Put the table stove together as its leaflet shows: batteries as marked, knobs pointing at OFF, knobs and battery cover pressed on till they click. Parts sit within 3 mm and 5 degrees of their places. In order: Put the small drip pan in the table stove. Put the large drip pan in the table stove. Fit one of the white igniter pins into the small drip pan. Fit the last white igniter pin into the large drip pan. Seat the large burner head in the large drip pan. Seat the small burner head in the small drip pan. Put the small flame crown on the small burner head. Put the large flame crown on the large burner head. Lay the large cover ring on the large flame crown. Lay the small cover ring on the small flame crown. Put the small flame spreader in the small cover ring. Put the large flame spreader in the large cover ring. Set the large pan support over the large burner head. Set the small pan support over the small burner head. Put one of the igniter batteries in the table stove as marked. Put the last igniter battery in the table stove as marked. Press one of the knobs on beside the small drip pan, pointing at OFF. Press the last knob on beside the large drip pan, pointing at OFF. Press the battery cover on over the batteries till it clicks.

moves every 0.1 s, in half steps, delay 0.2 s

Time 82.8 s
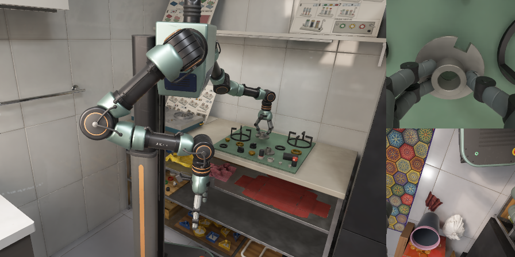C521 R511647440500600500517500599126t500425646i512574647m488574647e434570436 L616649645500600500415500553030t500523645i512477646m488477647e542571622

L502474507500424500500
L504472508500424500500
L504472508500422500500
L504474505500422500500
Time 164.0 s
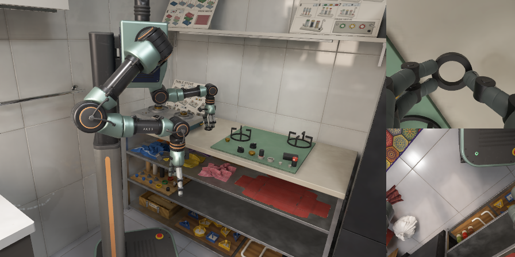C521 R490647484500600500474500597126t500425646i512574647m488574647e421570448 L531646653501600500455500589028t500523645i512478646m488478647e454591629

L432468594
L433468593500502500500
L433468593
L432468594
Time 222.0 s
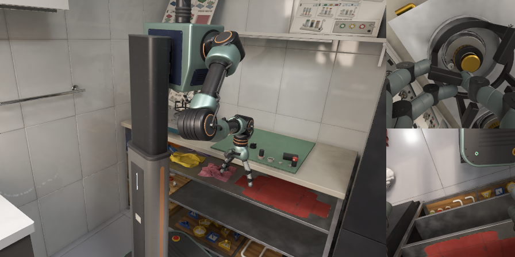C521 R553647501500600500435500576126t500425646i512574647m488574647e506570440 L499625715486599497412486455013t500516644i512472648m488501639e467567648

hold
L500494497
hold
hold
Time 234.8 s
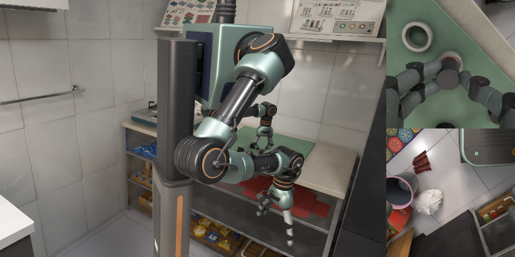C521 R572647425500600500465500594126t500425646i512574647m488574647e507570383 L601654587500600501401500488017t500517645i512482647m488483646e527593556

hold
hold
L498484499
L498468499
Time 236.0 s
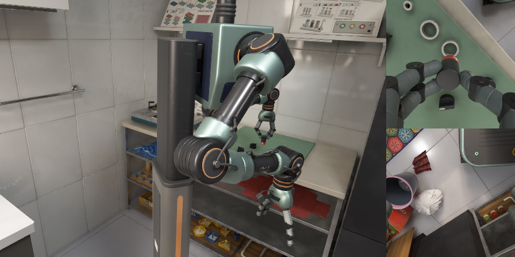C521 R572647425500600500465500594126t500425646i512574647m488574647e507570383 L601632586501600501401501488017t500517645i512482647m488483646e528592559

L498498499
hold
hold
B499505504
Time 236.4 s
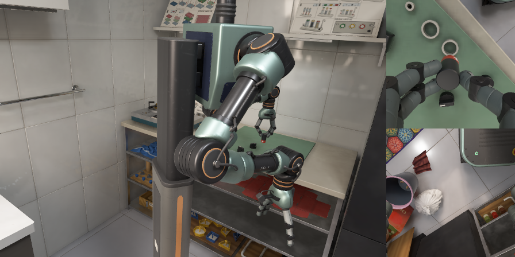C521 R572647425500600500465500594126t500425646i512574647m488574647e507570383 L601630587500600501401500488017t500517645i512482647m488483646e529592559

B498513511
B497524520
B496534528
B494543536
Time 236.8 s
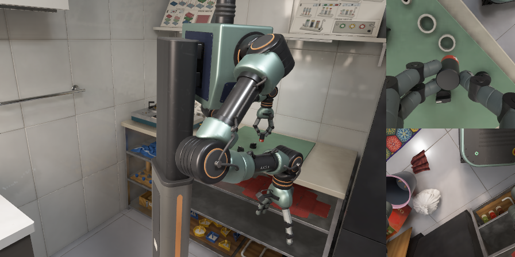C521 R572648428500600501463500593126t500425646i512574647m488574647e507570385 L598630590500600501401500486017t500517645i512482647m488483646e527592561

B492550542
B490557548
B489563553
B489567557
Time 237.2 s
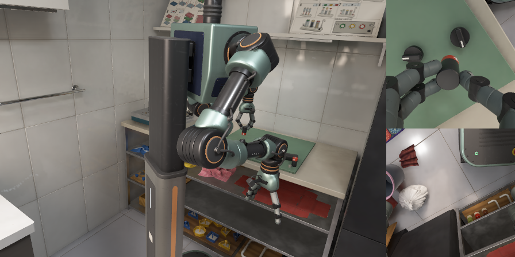C521 R567647452500600500454500589126t500425646i512574647m488574647e507570399 L575630616500600501403500476017t500517645i512482647m488483646e510592577

B488570559
B487572560
B487571560
B488570559
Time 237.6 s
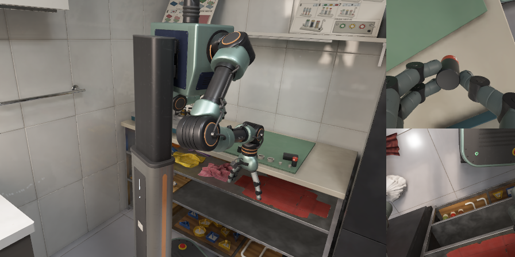C521 R556647485500600500440500580126t500425646i512574647m488574647e506570423 L537630648500600501408500460017t500517645i512482647m488483646e480592599

B489568558
B490563553
B490558550
Li500510496m500507498 B492550542
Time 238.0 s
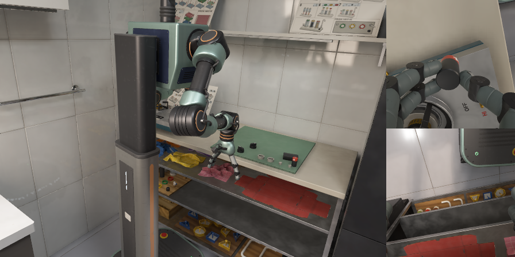C521 R540647513500600500429500570126t500425646i512574647m488574647e499570447 L498630672500600501415500447017t500517645i512482647m488483646e444592616

B493543536
B495535529
B496523520
B498514512
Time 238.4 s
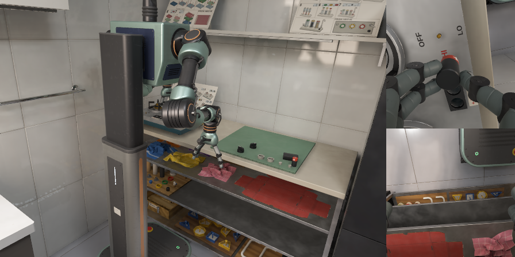C521 R522647537500600500420500560126t500425646i512574647m488574647e491570465 L458630688500600501423500436017t500517645i512483646m488483646e415592625

hold
hold
hold
hold
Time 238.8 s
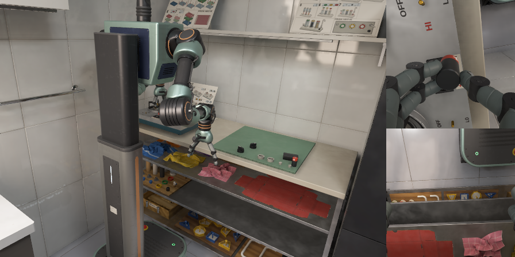C521 R518647541500600500418500557126t500425646i512574647m488574647e489570470 L449630691500600501425500434017t500517645i512483646m488483646e406592627

hold
hold
hold
hold
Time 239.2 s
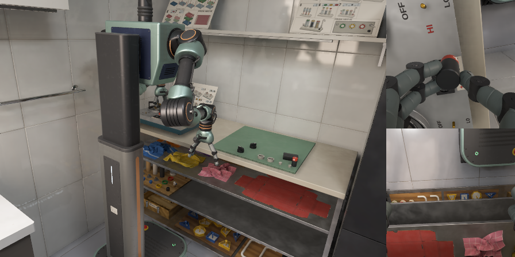C521 R519647541500600500418500557126t500425646i512574647m488574647e489570470 L450630691500600501425500434017t500517645i512483646m488483646e406592627

hold
L498500506500498500500
L495504516500496500500
L493510530500494500500
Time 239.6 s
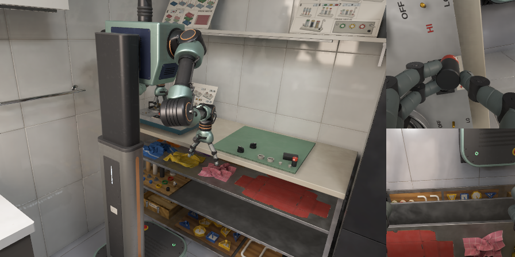C521 R519647541500600500418500557126t500425646i512574647m488574647e489570470 L450630691500600501425500434017t500517645i512483646m488483646e406592627

L492516537498492499500
L494516531498492499500
L497516518
L498508506
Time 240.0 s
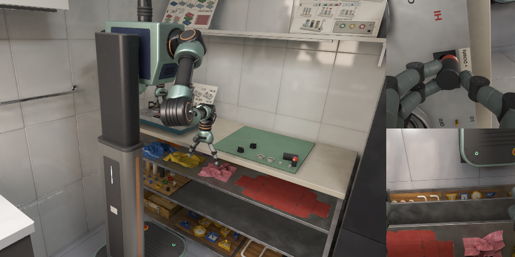C521 R518647541500600500418500557126t500425646i512574647m488574647e489570470 L449633697500600500428500430017t500517645i512483646m488483646e406590631

hold
hold
hold
L500500497503500500500
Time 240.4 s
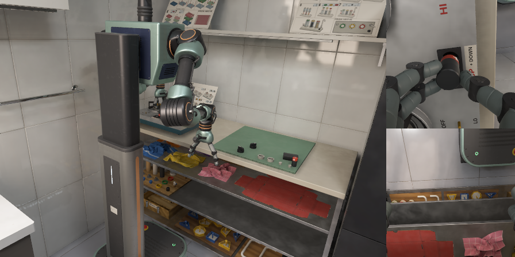C521 R518647541500600500418500557126t500425646i512574647m488574647e489570470 L449635698500600500429500429017t500517645i512483646m488483646e406590633

L498502496506500499500
L498506493507500498500
L496508495
L498508496503500500500
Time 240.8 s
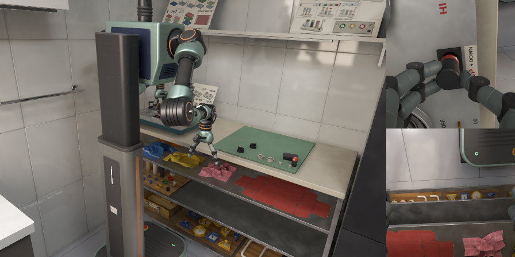C521 R519647541500600500418500557126t500425646i512574647m488574647e489570470 L449635698500600502429502429017t500517645i512483646m488483646e406590632

L498508499
L501510498
L500510500
L498508499
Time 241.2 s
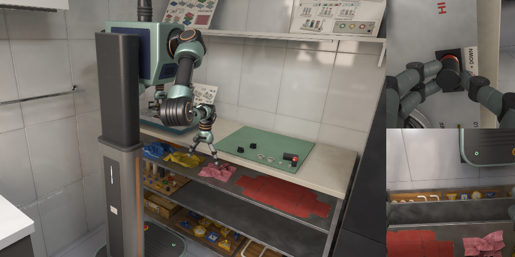C521 R518647541500600500418500557126t500425646i512574647m488574647e489570470 L449637698501600504429503429017t500517645i512483646m488483646e405591630

L498508499
L500508497
L500508497
L498508499
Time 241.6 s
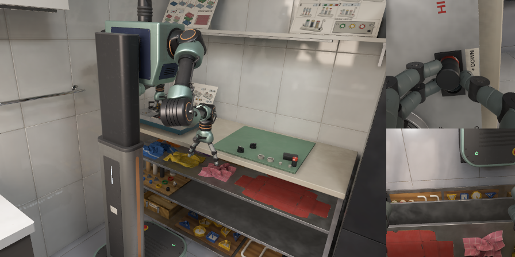C521 R518647541500600500418500557126t500425646i512574647m488574647e489570470 L449640698501600504429503429017t500517645i512483646m488483646e405591630

L498510499
L498510499
L500508497
L500508497
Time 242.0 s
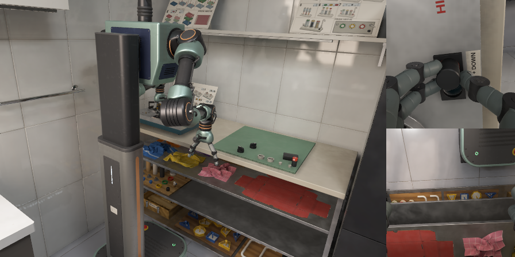C521 R518647541500600500418500557126t500425646i512574647m488574647e489570470 L449642698501600504429503429017t500517645i512483646m488483646e405591629

L500508497
L498508499
hold
hold
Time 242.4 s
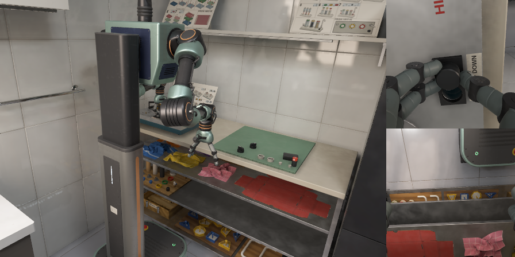C521 R518647541500600500418500557126t500425646i512574647m488574647e489570470 L449644698501600504429503429017t500517645i512483646m488483646e405591629

hold
Lt500495498i500505498m500504499
Lt500501500i500501500m500501500
Lt500501500i500499500m500498500
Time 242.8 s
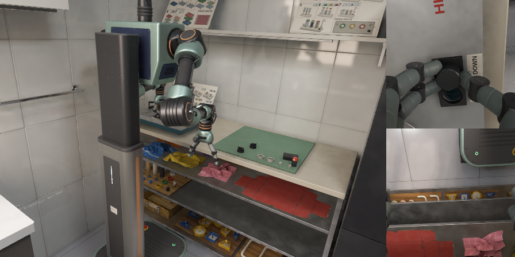C521 R518647541500600500418500557126t500425646i512574647m488574647e489570470 L449645698501600504429503429017t500517645i512483646m488483646e405591629

Lt500502500i500497500m500497500
Lt500503500i500496500m500496500
Lt500508500i500492500m500492500
Lt500515500i500486500m500486500
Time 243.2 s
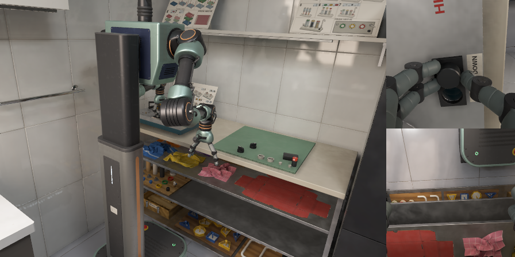C521 R518647541500600500418500557126t500425646i512574647m488574647e489570470 L449645698501600504429503429022t500519645i512480647m488481647e405591629

hold
Lt500509500m500491500
hold
hold
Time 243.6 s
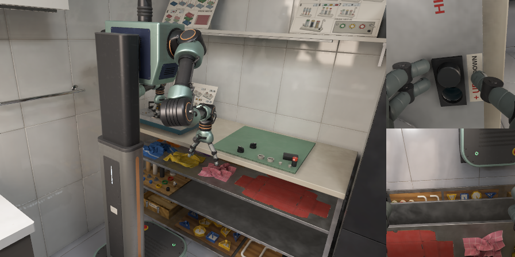C521 R518647541500600500418500557126t500425646i512574647m488574647e489570470 L449645698501600504429503429045t500532646i512469647m488470647e405591629

hold
L498492499
L500482497
L500470493
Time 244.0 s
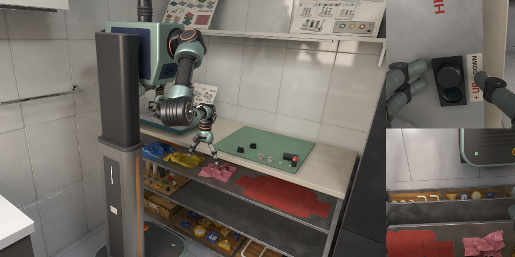C521 R518647541500600500418500557126t500425646i512574647m488574647e489570470 L449645698501600504429503429052t500535646i512466647m488466647e405591629

L502462484498498499500
L501464468497496500500
L503476450496494502500
L503488445496494502500
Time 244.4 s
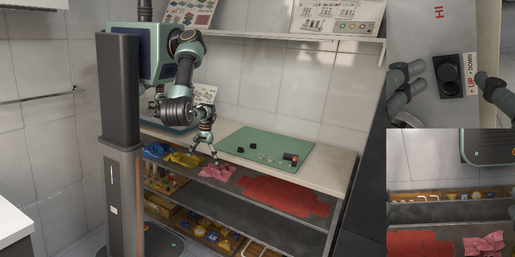C521 R518647541500600500418500557126t500425646i512574647m488574647e489570470 L449639696501600503430503429052t500535646i512466647m488466647e405592629

L505496456497496500500
L502498474497498500500
L500500487
hold
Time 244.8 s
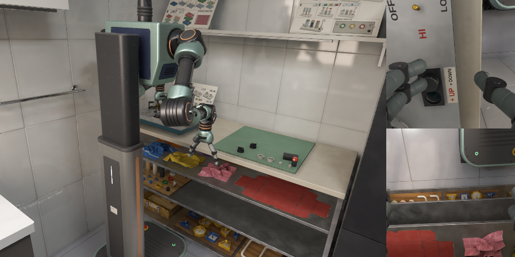C521 R519647541500600500418500557126t500425646i512574647m488574647e489570470 L450636686500600501432501426052t500535646i512466647m488466647e405594623

hold
hold
B501499498
B502495491
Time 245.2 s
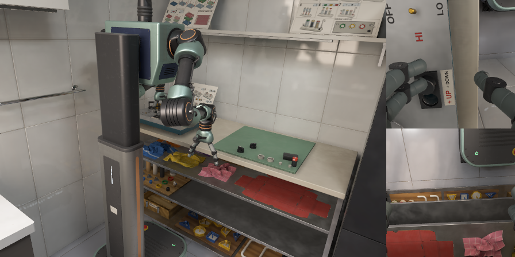C521 R518647541500600500418500557126t500425646i512574647m488574647e489570470 L450637686500600501432500426052t500535646i512466647m488466647e405594622

L500498500 B504489481
B506482470
B509476460
B511471450
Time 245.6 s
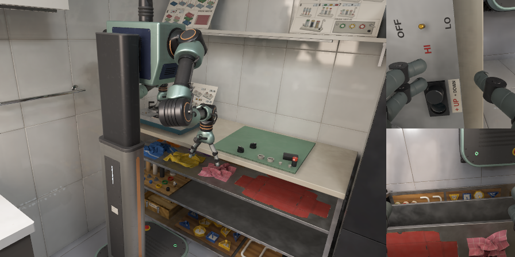C521 R520647538501600500420500560126t500425646i512574647m488574647e489570468 L457637685500600500430501429052t500535646i512466647m488466647e409594622

B512466442
B513461434
B514458429
B515455423
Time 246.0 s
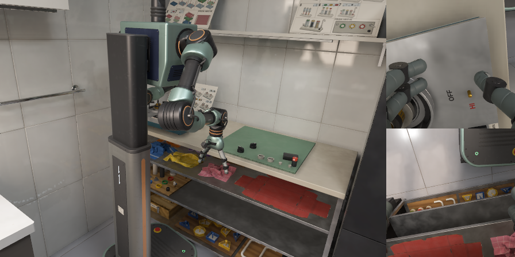C521 R531647522500600500430500571126t500425646i512574647m488574647e489570459 L490637677500600500420500440052t500535646i512466647m488466647e431594622

B515453420
B516450415
B516449414
B516450415
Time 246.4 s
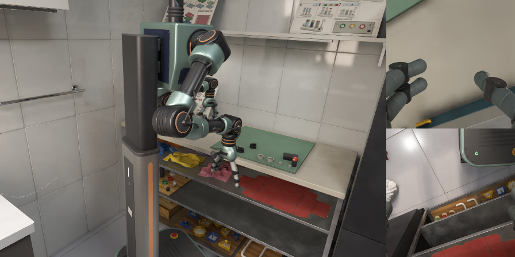C521 R541647496500600500447500585126t500425646i512574647m488574647e487570444 L536637656500600500409500459052t500535646i512466647m488466647e465594616

B515451417
B515454421
B515455423
B514459429
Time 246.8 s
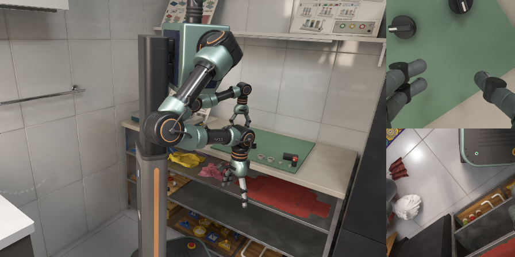C521 R546647466500600500469500595126t500425646i512574647m488574647e480570429 L579637623500600501402500482052t500535646i512466647m488466647e501594601

B513462435
B511467444
B510471451
B508478462
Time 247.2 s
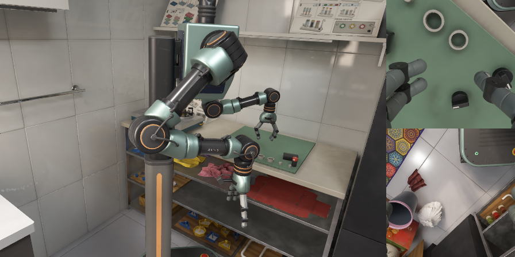C521 R544647441500600500489500599126t500425646i512574647m488574647e472570417 L607637588500600501400500502052t500535646i512466647m488466647e527594582

B506484471
B504490481
hold
hold
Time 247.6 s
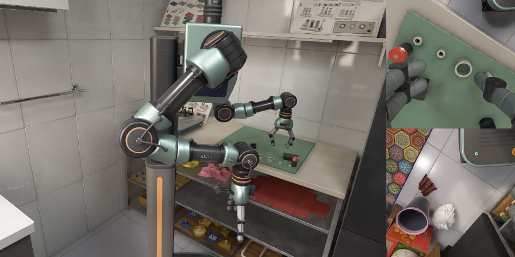C521 R541647428500600500499500600126t500425646i512574647m488574647e466570412 L619636568500600501401500512052t500535646i512466647m488466647e540594568

hold
hold
hold
hold
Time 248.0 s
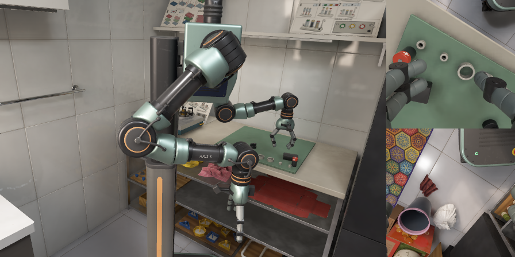C521 R541647428500600500500500600126t500425646i512574647m488574647e465570411 L620637568500600500401500513052t500535646i512466647m488466647e542594567

L511504498500498500500
L524510501
L546518499500496500500
L561524498500494500500
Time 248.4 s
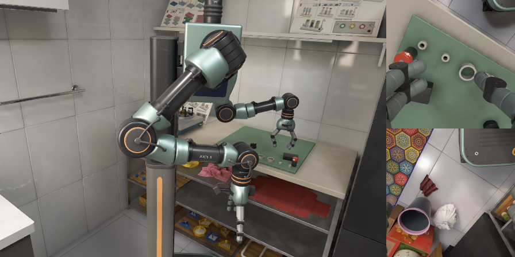C521 R541647428500600500500500600126t500425646i512574647m488574647e465570411 L621637567500600500401500512052t500535646i512466647m488466647e542594567

L570526497500492500500
L570526497500492500500
L554520498500494500500
L536514499500496497500
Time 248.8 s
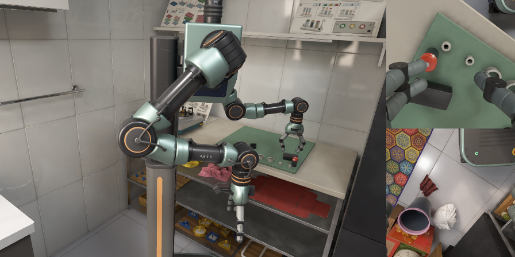C521 R541647428500600500500500600126t500425646i512574647m488574647e465570411 L634643567499600500400499508052t500535646i512466647m488466647e553590565

L516506502
hold
hold
hold
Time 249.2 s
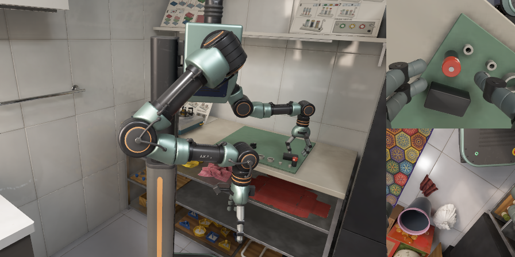C521 R541647428500600500500500600126t500425646i512574647m488574647e465570411 L641645567500600500400500506052t500535646i512466647m488466647e561586563

L496522502t500496500i500504500m500504500
L494544501502498501500t500488500i500512500m500512500
L494544501t500488500i500512500m500512500
L497528500t500488500i500512500m500512500
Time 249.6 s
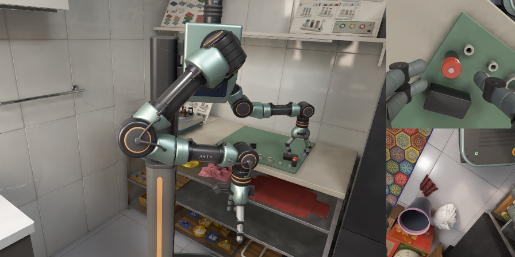C521 R541647428500600500500500600126t500425646i512574647m488574647e465570411 L640649567500600500400500505049t500533646i512467647m488467647e561586563

Lt500488500i500512500m500512500
L497502500t500494500i500506500m500506500
Lt500495499i500503499m500504499
Lt500493497i500504498m500505498
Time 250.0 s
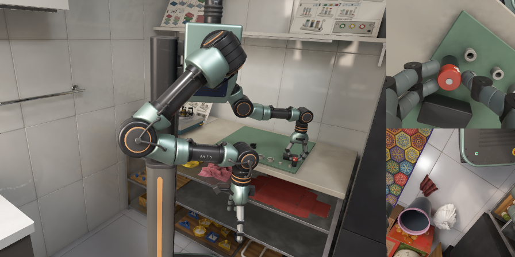C521 R541647428500600500500500600126t500425646i512574647m488574647e465570411 L640654567500600501400500505020t500519646i512482647m488482647e561586563

Lt500491496i500506497m500507497
Li500506498
Lt500490496i500507498m500509497
hold
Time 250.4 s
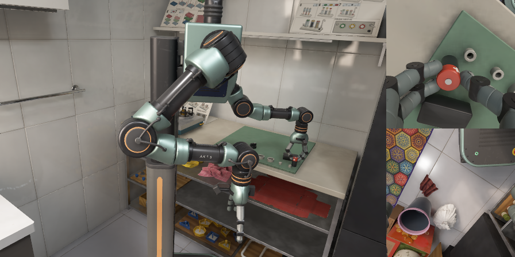C521 R541647428500600500500500600126t500425646i512574647m488574647e465570411 L640654567500600501400500505018t500517645i512483646m488482647e561586563

Li500507498
hold
L498496499t500490496m500509497
L498486499
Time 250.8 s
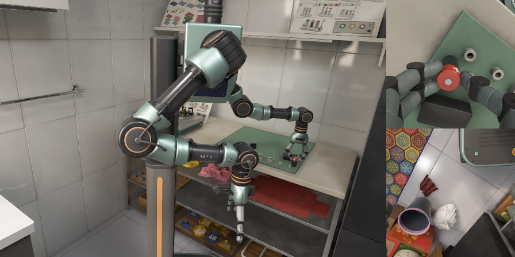C521 R541647428500600500500500600126t500425646i512574647m488574647e465570411 L640654567500600501400500505017t500517645i512483646m488482646e561586563

L497470500
L492450504500498500500
L484434508500494500500
L470428517500486500500
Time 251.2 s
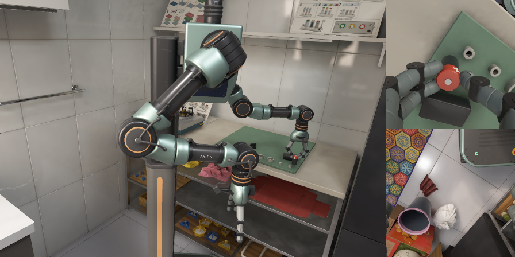C521 R541647428500600500500500600126t500425646i512574647m488574647e465570411 L640650567500600501400500505017t500517645i512483646m488482646e561586563

L458428526500478500500
L453438530500476500500
L457446528500478500500
L464458521499482502500
